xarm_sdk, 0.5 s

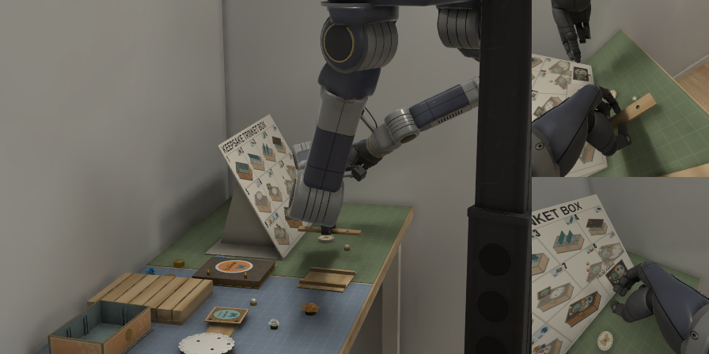R 467 -300 140, 48 43 -76, 65 -76 -1, 15, tips 16 32 124, 24 62 125, 7 62 125, -10 40 66, -21 39 60. L 377 -141 55, 0 0 -100, -36 93 0, 10, tips 18 -29 107, 18 -64 108, 6 -45 63, -10 -42 56, -22 -42 51. Base. Camera -708 1488 678, 60 -77 -24, -79 -61 -2
right.set_servo_cartesian([467.0, -300.0, 139.9, -179.4, -40.2, 40.3])
right.set_gripper_position(133)
right.move_thumb(15.6, 31.9, 123.8)
right.move_index(23.9, 62.2, 125.1)
right.move_middle(6.6, 61.7, 124.9)
right.move_ring(-9.7, 40.4, 66.1)
right.move_little(-21.1, 38.7, 59.9)
left.set_servo_cartesian([377.0, -140.9, 55.2, -179.9, -0.1, -158.6])
left.set_gripper_position(88)
left.move_thumb(18.0, -29.2, 106.6)
left.move_index(18.3, -63.8, 107.7)
left.move_middle(6.2, -44.6, 62.6)
left.move_ring(-9.7, -42.2, 56.4)
left.move_little(-21.9, -41.5, 50.9)
base.move(0.0, 0.0, 0.0)

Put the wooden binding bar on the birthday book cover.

right.set_servo_cartesian([466.8, -299.6, 140.1, -179.4, -40.1, 40.3])
right.set_gripper_position(135)
right.move_thumb(15.5, 31.7, 123.9)
right.move_index(23.6, 62.5, 125.1)
right.move_middle(6.6, 62.3, 124.8)
right.move_ring(-9.7, 40.5, 66.1)
right.move_little(-20.8, 38.6, 59.9)
left.set_servo_cartesian([386.2, -37.8, 83.1, -180.1, -0.2, -158.6])
left.set_gripper_position(0)
left.move_thumb(18.4, -39.3, 102.0)
left.move_index(19.6, -53.4, 103.0)
left.move_middle(6.1, -44.6, 62.4)
left.move_ring(-9.8, -42.2, 56.6)
left.move_little(-21.6, -41.5, 50.7)
